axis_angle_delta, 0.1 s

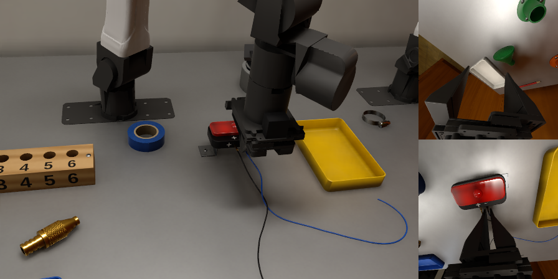R 240 -114 44, -2 0 -100, -1 100 0, 9. L 348 309 133, 37 -6 -93, -48 84 -24, 75. Camera 739 -317 453, -77 22 -60, 22 97 8

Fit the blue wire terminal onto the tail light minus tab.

right position: 0.2 0.2 0.5; rotation: 0.64 -0.77 0.03 0.4; gripper: 0.9
